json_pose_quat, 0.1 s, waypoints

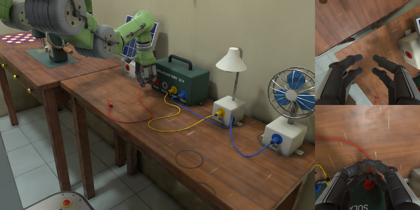R 530 7 54, 8 0 -100, 11 99 1, 0, tips 19 -5 147, 18 6 147, -18 8 147, -18 -9 147. L 435 302 130, 5 2 -100, 87 -50 3, 24, tips 18 20 147, 18 -20 147, -18 -20 147, -18 20 146. Base. Camera -147 -829 522, 59 66 -47, 76 -66 2
{"right": {"position": [0.530, 0.007, 0.054], "rotation": [0.041, 0.055, 0.998, 0.001], "gripper": 0.000, "thumb": [0.019, -0.005, 0.147], "index": [0.018, 0.006, 0.147], "middle": [-0.018, 0.008, 0.147], "ring": [-0.018, -0.009, 0.147]}, "left": {"position": [0.435, 0.302, 0.130], "rotation": [0.002, 0.865, 0.501, 0.026], "gripper": 0.024, "thumb": [0.018, 0.020, 0.147], "index": [0.018, -0.020, 0.147], "middle": [-0.018, -0.020, 0.147], "ring": [-0.018, 0.020, 0.146]}, "base": [0.000, 0.000, 0.000]}

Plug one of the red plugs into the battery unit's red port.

{"right": {"position": [0.511, -0.015, 0.083], "rotation": [0.040, 0.055, 0.998, 0.001], "thumb": [0.019, 0.005, 0.143], "index": [0.018, -0.009, 0.141], "middle": [-0.018, -0.005, 0.141], "ring": [-0.018, 0.005, 0.141]}, "left": {"position": [0.446, 0.225, 0.123], "rotation": [0.003, 0.773, 0.634, 0.011], "ring": [-0.018, 0.020, 0.147]}}
